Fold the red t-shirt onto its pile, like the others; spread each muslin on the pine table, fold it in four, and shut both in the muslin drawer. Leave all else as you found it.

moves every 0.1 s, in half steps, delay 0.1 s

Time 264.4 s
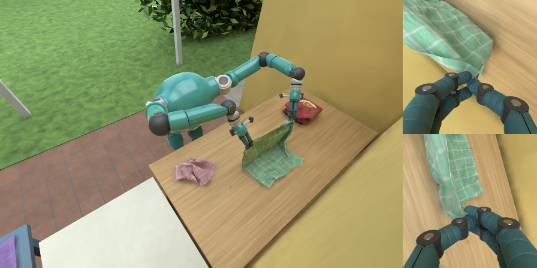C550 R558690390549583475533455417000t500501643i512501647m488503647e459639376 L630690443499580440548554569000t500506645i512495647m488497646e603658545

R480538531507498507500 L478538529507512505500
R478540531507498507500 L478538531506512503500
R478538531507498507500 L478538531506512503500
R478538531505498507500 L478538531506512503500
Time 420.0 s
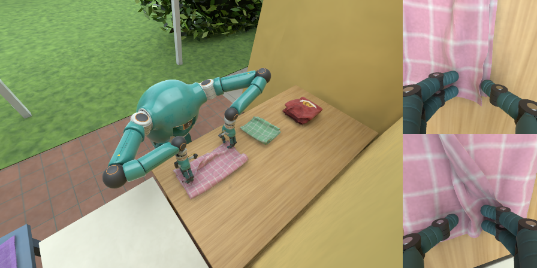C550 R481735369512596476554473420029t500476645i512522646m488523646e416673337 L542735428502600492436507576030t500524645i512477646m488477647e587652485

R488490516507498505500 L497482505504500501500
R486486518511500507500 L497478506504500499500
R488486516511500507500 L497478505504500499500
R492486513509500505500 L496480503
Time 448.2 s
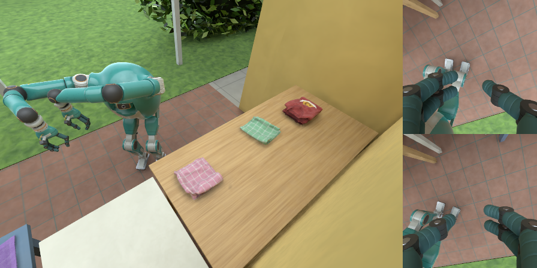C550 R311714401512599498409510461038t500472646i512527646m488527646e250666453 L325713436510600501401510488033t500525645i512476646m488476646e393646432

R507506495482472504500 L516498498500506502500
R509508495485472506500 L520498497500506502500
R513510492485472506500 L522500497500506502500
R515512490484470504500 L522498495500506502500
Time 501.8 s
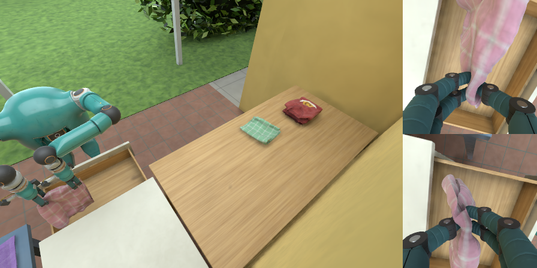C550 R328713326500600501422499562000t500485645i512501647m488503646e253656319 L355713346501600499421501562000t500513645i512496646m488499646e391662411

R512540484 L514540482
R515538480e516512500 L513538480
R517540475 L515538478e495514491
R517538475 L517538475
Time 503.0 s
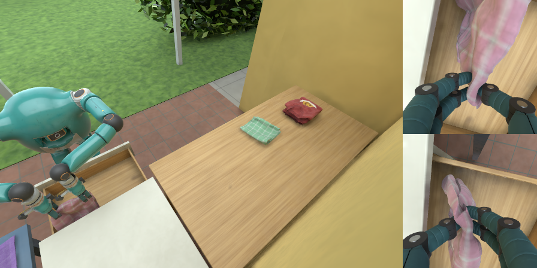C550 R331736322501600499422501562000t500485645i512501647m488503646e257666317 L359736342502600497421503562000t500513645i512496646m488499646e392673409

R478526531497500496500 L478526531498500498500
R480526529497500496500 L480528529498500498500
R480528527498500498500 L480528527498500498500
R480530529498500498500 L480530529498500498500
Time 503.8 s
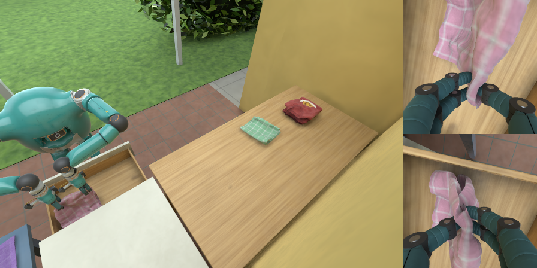C550 R322748335505600495422507562000t500485645i512501647m488503646e250670315 L349748354505600493422508562000t500513645i512496646m488499646e396678413

R483532525498500498500e498508498 L483532525498500498500
R485532522498500498500e500514498 L483532523497500496500e497508496
R483536523498500498500e500518498 L483536525497500496500
R485532522497500496500 L483532521496500499500
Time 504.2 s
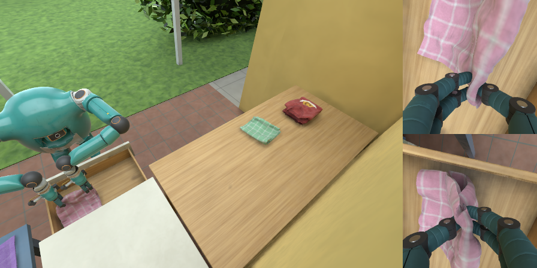C550 R318755340506600492422509562000t500485645i512501647m488503646e250672315 L345755360507599491421511561000t500513645i512496646m488499646e396681413

R483536525498500498500 L485536524
R483536523496500499500 L485534522498500498500
R483534523 L485534522498500498500
R485534522498500498500 L483534523498500498500
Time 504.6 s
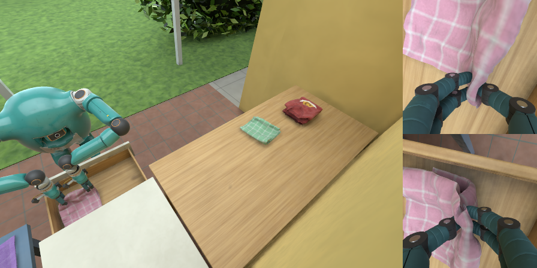C550 R315762344507599490422512561000t500485645i512501647m488503646e250676315 L342762364508599489422513561000t500513645i512496646m488499646e396685412

R485534522 L483534523498500498500
R483534525498500498500 L483534525
R485532522 L485530522498500498500
R492520513 L490520514
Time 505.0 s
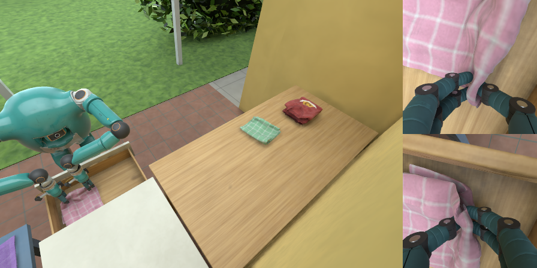C550 R311770350509599488422514561000t500485645i512501647m488503646e251682315 L338770370509599487422515560000t500513645i512496646m488499646e395690412

hold
hold
hold
Rt500516493i500488493m500489494 Lt500483492i500511494m500510494
Rt500506497i500502498m500502498 Lt500495496i500499498m500497498
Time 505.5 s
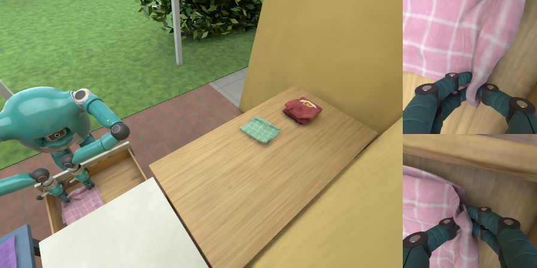C550 R309773351509599488422514561000t500485645i512501647m488503646e251684315 L337772371510599487422516560000t500513645i512496646m488499646e394692411

Rt500494500i500518500m500516500 Lt500508499i500485500m500482500
Rt500489501i500523500m500520500 Lt500513501i500481501m500478501
Rt500486502i500522501m500519501 Lt500514502i500482501m500480501
Rt500493501i500511501m500510501 Lt500508501i500490501m500489501
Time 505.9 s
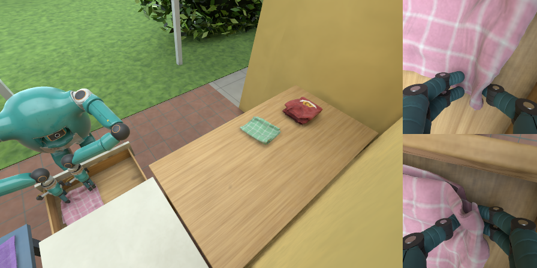C550 R309773351509599488422514561022t500479645i512518646m488518646e251684315 L337772371510599487422516560022t500521645i512482646m488482646e394692411

Ri500504500 Lt500503500i500496500m500496500
hold
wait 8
R497484505502500502500e498482498 L499484504502500502500
R493468507505500503500e496468499 L495468507505500503500
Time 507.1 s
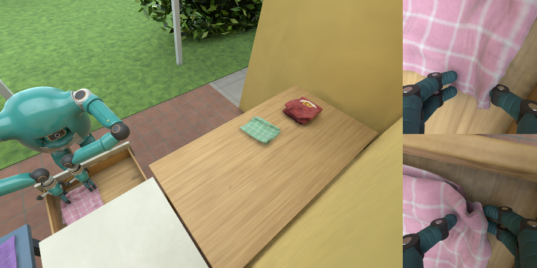C550 R309773351509599488422514561034t500474646i512525647m488525647e251684315 L337772371510599487422516560034t500526645i512475647m488475646e394692411

R495460505505500503500e492470499 L497460505505500505500
R498460502505500503500e488474498 L498462502506500503500
R502460498505500503500e490474499 L502460500506500503500
R502460498505500503500e490472499 L504460497505500503500
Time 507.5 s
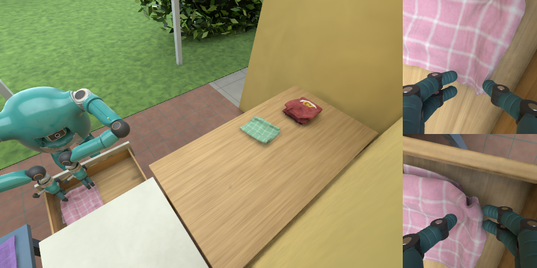C550 R308765352507599491422511562034t500474646i512525647m488525647e250678315 L336765372507599490421511561034t500526645i512475647m488475646e395687412

R502460498505500503500e492474501 L504460497505500503500
R503458495505500503500e494474503 L501460496505500503500
R503460495505500503500 L501460496505500503500
R503462495505500503500 L503462495504500501500
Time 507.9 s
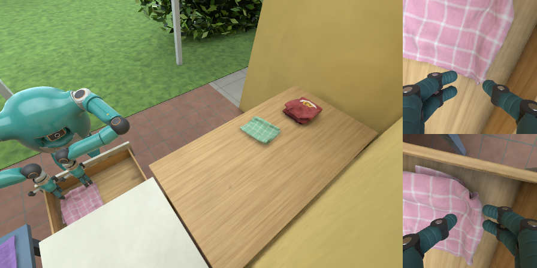C550 R309756352504600495422507562034t500474646i512525647m488525647e248672315 L336756372504600494421507561034t500526645i512475647m488475646e396682413

R503462494 L505462493504500501500
R505462493502500502500 L505462493
R507462493504500501500 L507460491502500502500
R507462489 L507462491502500502500
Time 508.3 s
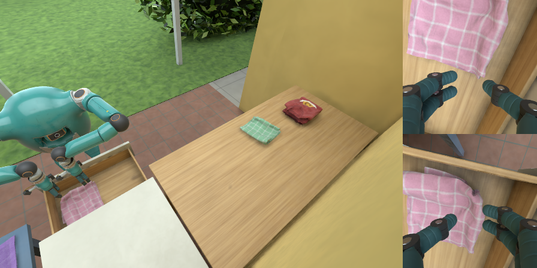C550 R310748351502600497421504562034t500474646i512525647m488525647e247668315 L337748371503600496421505561034t500526645i512475647m488475646e397677414

R508462487502500502500 L509464489502500502500
R508462487503500504500 L508462487502500502500
R510462486503500504500 L510462486504500501500
R511466488502500502500e499478504 L510466486504500501500
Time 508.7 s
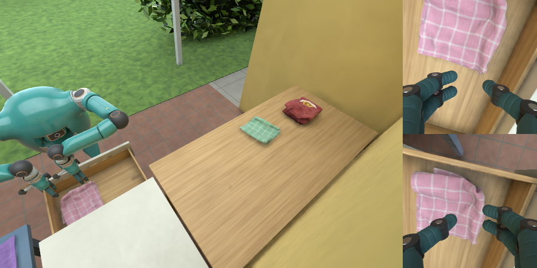C550 R311739348501600499421501562034t500474646i512525647m488525647e245664316 L339739368502600498421503561034t500526645i512475647m488475646e397673415

R505480493 L507480491
R502494498
hold
L500500500
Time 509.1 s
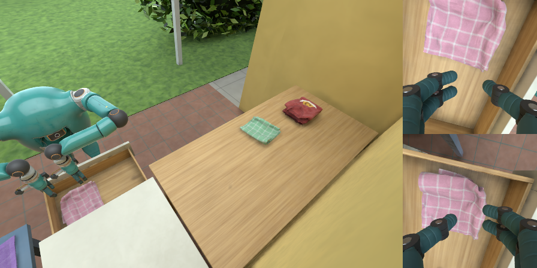C550 R313735346500600500421500562034t500474646i512525647m488525647e246661317 L341735366501600500421501561034t500526645i512475647m488475646e397671415

R502498498500498500500t500496500i500504500m500504500 L500498500500498500500t500504500i500496500m500496500
R510492484500484500500t500495500i500505500m500505500 L498492500500484500500
R518488473500470500500 L496488503500470500500i500497500
R524486468500464500500 L496484503500464500500m500499500e498484500
R526484468500464500500 L496484503500464500500e498482500
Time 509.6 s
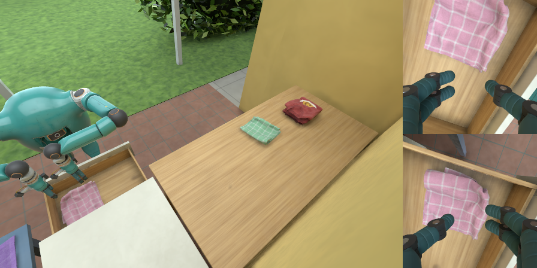C550 R315733343500600500415500552042t500470646i512529647m488529647e246661317 L340733367501600500415501552041t500529645i512472647m488472646e396670415

R526482468500464500500 L496484501500464502500e498486500
R526482470500464500500 L495484497500464500500e496488499
R526484472500462500500 L493484495500462500500e493488495
R529484474500462500500 L489484495500462500500e489486491
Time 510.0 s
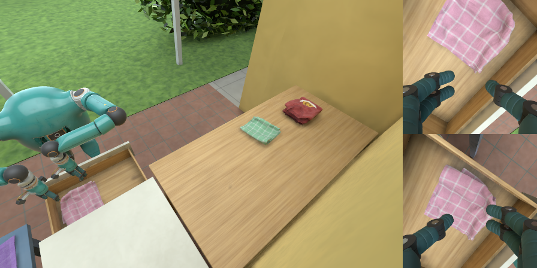C550 R321730337500600501404499528043t500469646i512530647m488530647e249662317 L339730367501600500404501527041t500530645i512472647m488472646e396666415

R529482474498464498500 L487482494500464500500
R529484476498464498500 L487484492500464500500
R529482478500464500500 L486482490500464500500
R529486480500464500500 L486484490500464500500
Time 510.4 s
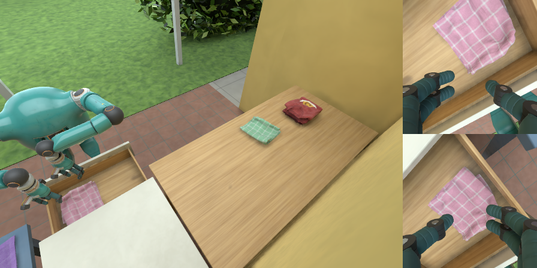C550 R327726331500600500400500500043t500469646i512530647m488530647e253662318 L337726365501600500400501499041t500530645i512472647m488472646e393664413

R531484479500464500500 L486484488500464500500
R532484481498464500500 L486484484500464502500
R532484483498462498500 L485484482500464502500
R530484486500462498500 L487484482500464500500
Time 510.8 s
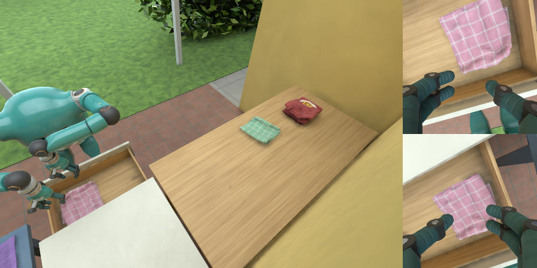C550 R334723327499600501404500473043t500469646i512530647m488530647e260663319 L334722362500600500404500472041t500530645i512472647m488472646e390661410

R528484486500464500500 L487484482500464500500
R529484488500464500500e526494511 L489484479500464500500
R529484490500462498500e530490512 L488486475498464500500
R527486490498466498500e526496511 L490486475498468500500e482484490
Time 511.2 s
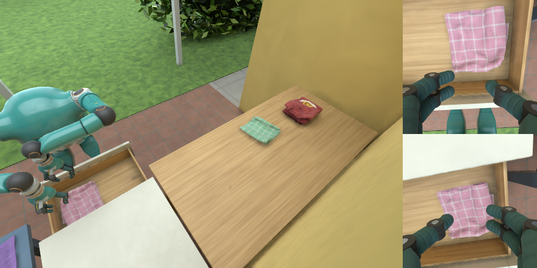C550 R340719324500600501415500448043t500469646i512530647m488530647e265662321 L331719358500600501415500447041t500530645i512472647m488472646e387659407

R516492496498480500500 L494492485500480502500
R506494499500492500500
hold
hold
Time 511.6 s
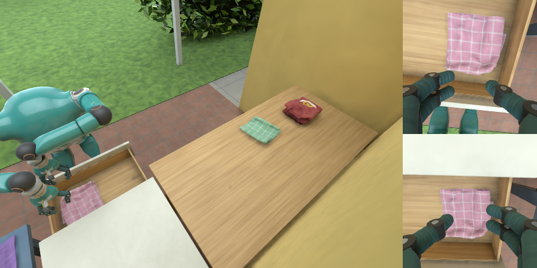C550 R344717323500600500425500434043t500469646i512530647m488530647e269662323 L330717354499600500425500434041t500530645i512472647m488472646e384657405

hold
B500501500
B500504501
B500507501
B501510501
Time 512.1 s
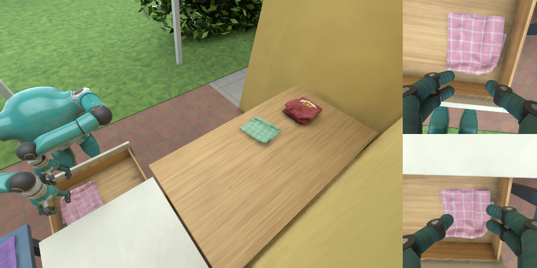C550 R344717323500600500425500434043t500469646i512530647m488530647e270662323 L330717355499600500424500434041t500530645i512472647m488472646e385657406

B501513502
B501516502
B501518503
B501521503
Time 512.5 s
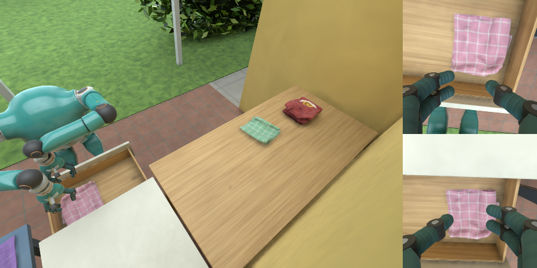C550 R349717326500600500425500434043t500469646i512530647m488530647e275662326 L335717357499600500425500434041t500530645i512472647m488472646e389657409

B501523503
B501526503
B502528504
B502530505
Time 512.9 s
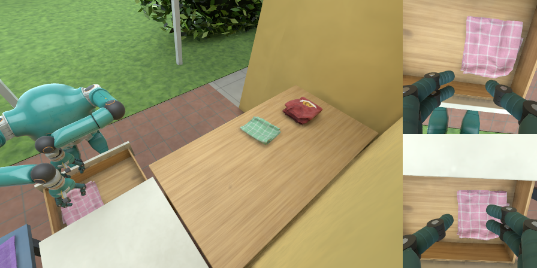C550 R359717333500600500426500433043t500469646i512530647m488530647e284662331 L345717364499600500425500433041t500530645i512472647m488472646e398657416

B502532505
B502533505
B502534505
B502536505
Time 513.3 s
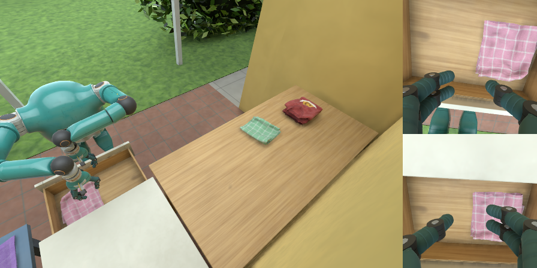C550 R372717341500600500427500432043t500469646i512530647m488530647e298662339 L357717372499600500426499432041t500530645i512472647m488472646e410657425

B502537505
B502539505
B502539505
B502540506
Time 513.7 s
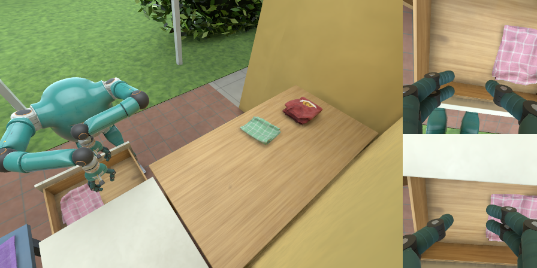C550 R386717350500600500428500431043t500469646i512530647m488530647e313662348 L370717381499600500427499431041t500530645i512472647m488472646e424657436

B502539506
B502540506
B502540505
B502540505
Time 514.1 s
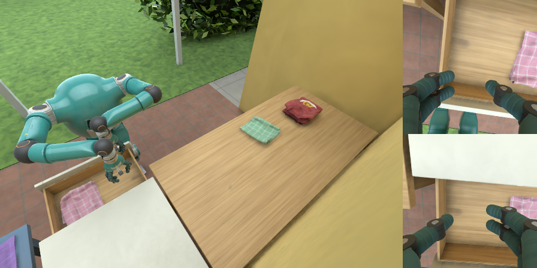C550 R404717363500600500429500430043t500469646i512530647m488530647e329662358 L388717394499600500429499430041t500530645i512472647m488472646e439657448

B502539506
B502537506
B502536505
B502536505
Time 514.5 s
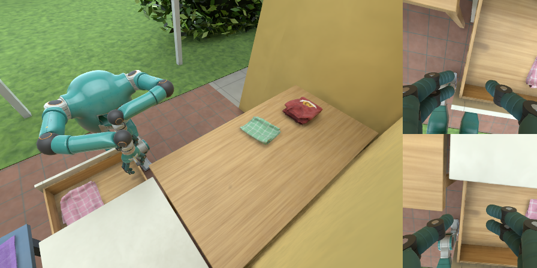C550 R420717375500600500430500428043t500469646i512530647m488530647e345662368 L403717405499600500430499429041t500530645i512472647m488472646e453657460

B502535505
B502533505
B502531504
B501529504
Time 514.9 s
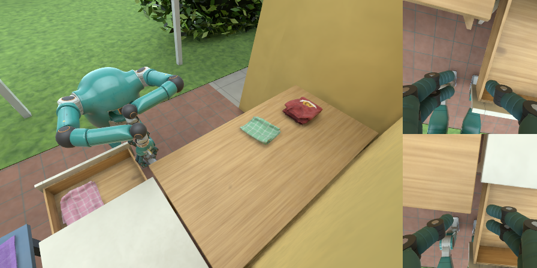C550 R433717385500600500431500427043t500469646i512530647m488530647e359662378 L416717415499600500431499428041t500530645i512472647m488472646e465657471

B501527504
B501525504
B501522503
B501520502
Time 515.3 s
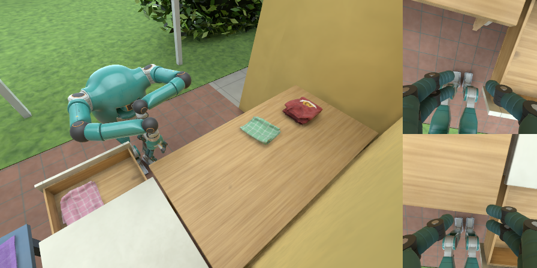C550 R444717394500600500432500427043t500469646i512530647m488530647e370662385 L427717424499600500432499427041t500530645i512472647m488472646e475657480

B501517502
B501515502
B501512502
B501509502
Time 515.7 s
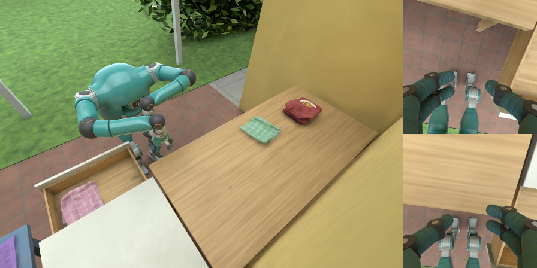C550 R451717399500600500433500426043t500469646i512530647m488530647e376662390 L433717429499600500432499426041t500530645i512472647m488472646e481657486

B501506501
hold
B501502500
B503504502
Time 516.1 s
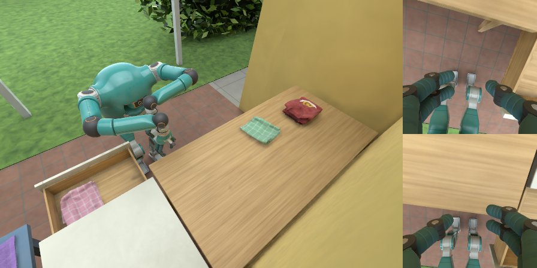C550 R454717401500600500433500426043t500469646i512530647m488530647e379662392 L436717431499600500433499426041t500530645i512472647m488472646e484657488

B507507504
B512511506
B517516507
B521520509
